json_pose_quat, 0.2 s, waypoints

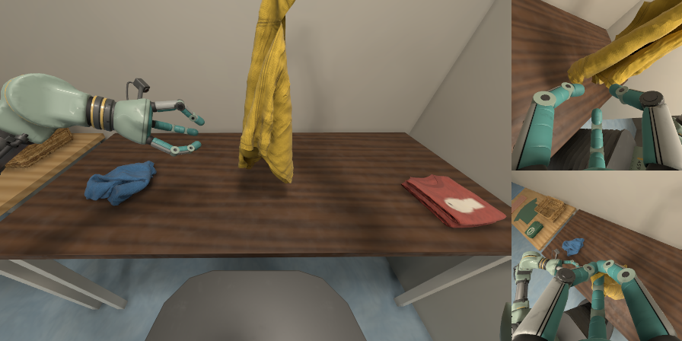R 558 -43 1390, 47 60 -64, 20 -78 -59, 0, tips 0 -4 147, 6 3 148, -7 8 148. L 481 148 1097, 36 -83 -42, 6 -43 90, 43, tips 0 30 147, 26 -15 147, -26 -15 147. Base. Head 0 40. Camera 110 2 1293, 76 0 -65, 0 -100 0
{"right": {"position": [0.558, -0.043, 1.390], "rotation": [0.329, -0.906, -0.013, -0.264], "gripper": 0.000, "thumb": [0.000, -0.004, 0.147], "index": [0.006, 0.003, 0.148], "middle": [-0.007, 0.008, 0.148]}, "left": {"position": [0.481, 0.148, 1.097], "rotation": [0.519, 0.834, 0.121, 0.140], "gripper": 0.043, "thumb": [0.000, 0.030, 0.147], "index": [0.026, -0.015, 0.147], "middle": [-0.026, -0.015, 0.147]}, "base": [0.000, 0.000, 0.000], "head": [0.000, 0.699]}

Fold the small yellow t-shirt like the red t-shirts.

{"right": {"position": [0.558, -0.044, 1.391], "rotation": [0.331, -0.905, -0.011, -0.265], "gripper": 0.053, "thumb": [0.000, 0.028, 0.121], "index": [-0.034, -0.019, 0.106], "middle": [0.032, -0.018, 0.107]}, "left": {"position": [0.466, 0.128, 1.097], "rotation": [0.491, 0.822, 0.269, 0.103], "gripper": 0.044}, "head": [-0.003, 0.699]}
